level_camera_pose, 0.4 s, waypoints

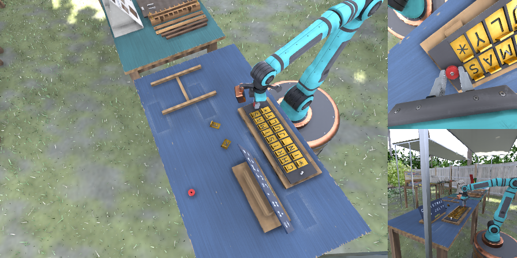R 217 1019 702, 0 100 0, 3 0 -100, 29. Base. Camera 1918, -9 87 49, 99 10 0
R554755425500600500503500400029 B500500500

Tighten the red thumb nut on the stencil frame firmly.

R554755425500600500419500441000
